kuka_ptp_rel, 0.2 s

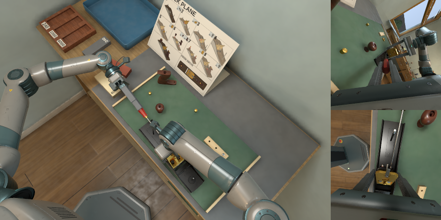R joints 105 32 -103 117 -81 80 9, 516 -114 49, 0 0 -100, 96 -27 0, 78. L joints 74 47 -82 85 -27 68 -14, 598 111 85, -26 -92 -29, -34 -19 92, 24. Torso joints 620. Base. Camera 324 -221 1012, 32 23 -92, 57 -82 0

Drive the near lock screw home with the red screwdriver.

R: GRIP(67.8)
L: PTP_REL {A1 -1.09, A2 -0.39, A3 1.95, A4 -0.26, A5 -1.36, A6 0.76, A7 -7.11}
L: GRIP(0.2)
